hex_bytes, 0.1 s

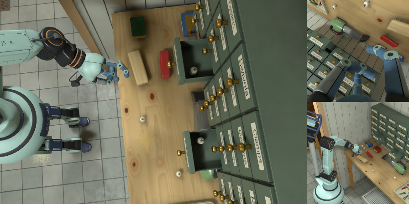R -118 848 240, 71 66 -24, 16 19 97, 46, tips 0 29 102, 28 16 147, -28 16 147. Camera 1128, 0 98 19, 100 0 0

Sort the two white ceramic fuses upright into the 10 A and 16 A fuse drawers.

83B7FA882829818739AD5800800800800800800800800800
